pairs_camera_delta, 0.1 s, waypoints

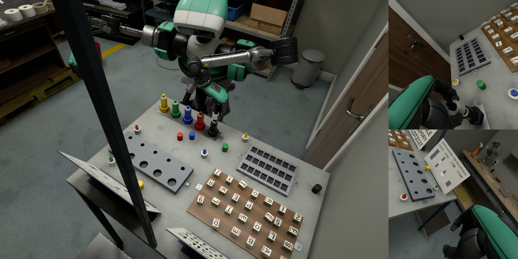R -428 -211 944, -3 67 74, 0 74 -67, 17, tips 15 24 124, 15 69 125, 6 43 74, -10 40 66, -22 39 60. L 88 -65 929, -4 67 74, -96 -23 16, 21, tips 16 -29 124, 24 -65 125, 7 -64 125, -10 -42 56, -22 -42 51. Base. Camera 1639, 3 -67 -75

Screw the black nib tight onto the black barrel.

R: position x=+0 y=-1 z=+0 rotation rx=+0.0 ry=+0.2 rz=+0.3 grip=+1 thumb thumb_x=+0 thumb_y=+0 thumb_z=+0 index index_x=+0 index_y=+0 index_z=+0 middle middle_x=+0 middle_y=+0 middle_z=+0 ring ring_x=+0 ring_y=+0 ring_z=+0 little little_x=+0 little_y=+0 little_z=+0 | L: position x=-1 y=+1 z=+2 rotation rx=+0.6 ry=+1.0 rz=-0.8 grip=-14 thumb thumb_x=+1 thumb_y=-13 thumb_z=-3 index index_x=-1 index_y=+5 index_z=-1 middle middle_x=+0 middle_y=+8 middle_z=-3 ring ring_x=-1 ring_y=-1 ring_z=-1 little little_x=+0 little_y=+0 little_z=+0 | base forward=+0 left=+1 turn_left=+0.0
